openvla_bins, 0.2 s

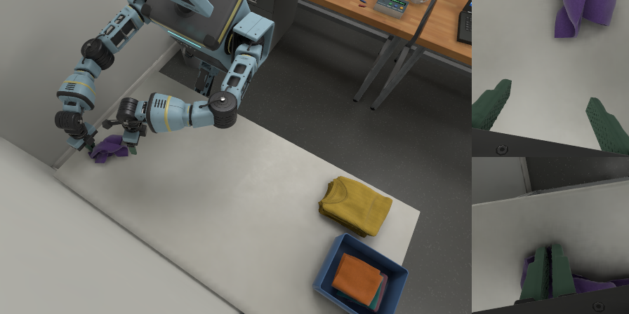R -641 -40 1202, -5 47 88, 46 -77 44, 6. L -395 -63 1073, -21 42 88, 7 -90 44, 89. Base. Camera 1898, 1 -41 -91

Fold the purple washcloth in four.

127 129 127 127 128 128 11 128 128 128 128 128 128 205 128 128 128
